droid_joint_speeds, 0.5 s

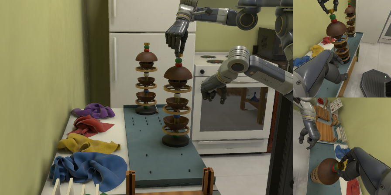R joints 21 96 -79 95 83 -66 23, 470 55 406, 0 0 -100, 59 81 0, 11, tips 14 28 124, 16 65 125, 6 44 69, -10 40 61, -21 40 55. L joints 85 38 -72 108 81 -96 -22, 354 217 253, -29 -31 -91, -72 70 0, 19, tips 15 -23 125, 16 -71 125, 6 -43 74, -10 -40 66, -22 -39 60. Torso joints 735. Base. Camera 748 1347 601, -11 -95 -28, -99 11 1

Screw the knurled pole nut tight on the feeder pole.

[-0.56, 0.28, -0.28, -0.07, -0.47, -0.93, 2.22, 1.00, 0.000, 0.000, 0.000, 0.000, 0.000, 0.000, 0.000, 0.000, -0.009, 0.000, 0.001, -0.006, -0.001, 0.002, -0.005, 0.00, 0.00, 0.00, 0.00, 0.00, 0.00, 0.00, 0.80, 0.000, 0.000, 0.000, 0.000, 0.000, 0.000, 0.000, 0.000, 0.000, 0.000, 0.000, 0.000, 0.000, 0.000, 0.000, 0.001, 0.000, 0.000, 0.000]
